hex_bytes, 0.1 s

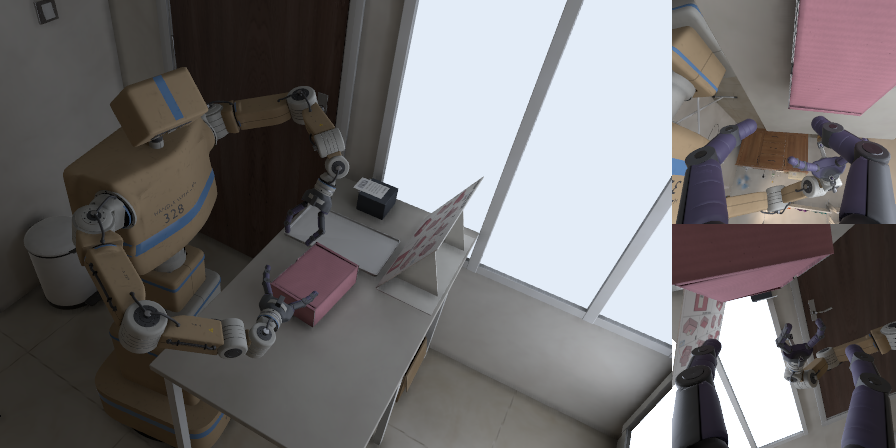R -13 1134 1015, 28 14 95, -91 -29 31, 126, tips 0 -75 146, 0 74 147. L 0 1118 1190, -41 79 -45, 84 13 -53, 57, tips 0 37 146, 0 -37 147. Base. Camera 1297, 7 66 74, 100 -10 0

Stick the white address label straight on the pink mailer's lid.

8037EB8018008008000008008008008008008008078148018008008008B98008008008008008007C47F1824
